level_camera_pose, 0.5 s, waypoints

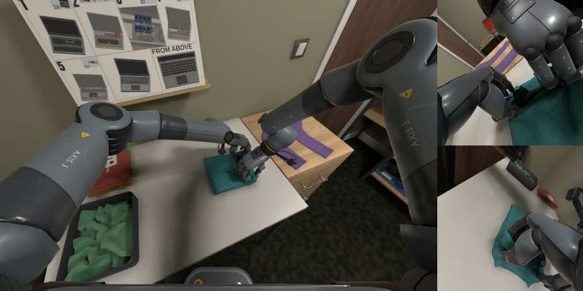R 135 597 363, 5 100 2, -97 5 -24, 32, tips 17 22 123, 26 71 124, 6 70 125, -15 70 121. L 100 603 475, 8 100 3, -96 9 -28, 32, tips 17 -22 124, 26 -71 125, 6 -70 124, -14 -68 121. Base. Head 0 49. Camera 639, 0 75 66, 100 0 0
R534649341505600502403505476032t500500500i500500500m500500500r500500500 L525651369508600503404509472032t500500500i500500500m500500500r500500500 B500500500 E500500

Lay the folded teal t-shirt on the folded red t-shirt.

R542650344507600503403507476033m500501500r500501500 L535651372513599505405513472033m500499500r499496500
